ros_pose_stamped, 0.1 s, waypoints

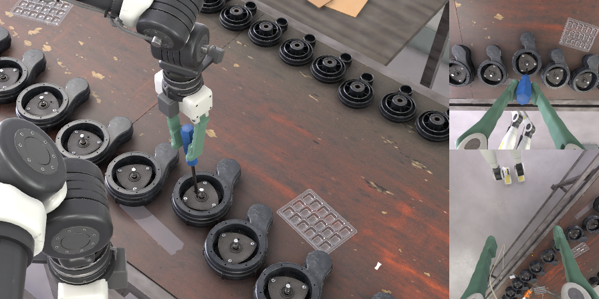R 424 86 405, 0 0 -100, 0 100 0, 124. L 571 537 202, 3 -1 -100, 61 -79 3, 23. Camera 503 -343 1241, 10 64 -77, 99 -12 3
right_pose: {position: {x: 0.4244, y: 0.0863, z: 0.4054}, orientation: {x: 0.001, y: 1.000, z: 0.001, w: 0.001}}
right_gripper: {position: 0.1240}
left_pose: {position: {x: 0.5706, y: 0.5371, z: 0.2017}, orientation: {x: 0.947, y: 0.322, z: 0.013, w: 0.010}}
left_gripper: {position: 0.0232}

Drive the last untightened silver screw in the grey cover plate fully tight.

right_pose: {position: {x: 0.4241, y: 0.0861, z: 0.4053}, orientation: {x: 0.000, y: 1.000, z: 0.001, w: 0.001}}
left_pose: {position: {x: 0.5613, y: 0.5373, z: 0.2019}, orientation: {x: 0.809, y: 0.587, z: -0.004, w: 0.025}}
left_gripper: {position: 0.0000}
